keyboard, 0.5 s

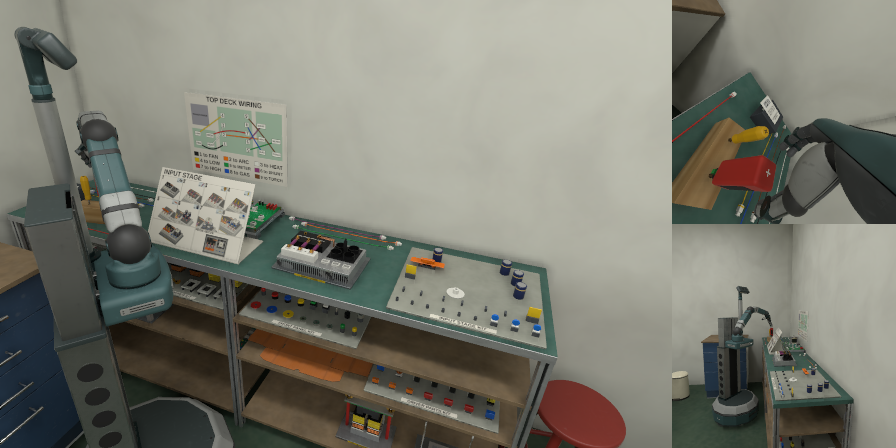R -940 615 1650, 19 93 32, -86 0 51, 73, tips 15 3 124, 24 91 125, 7 91 125. Base. Camera 867, 2 45 89, 100 -4 0

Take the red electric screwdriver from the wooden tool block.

> f8 w2 x1
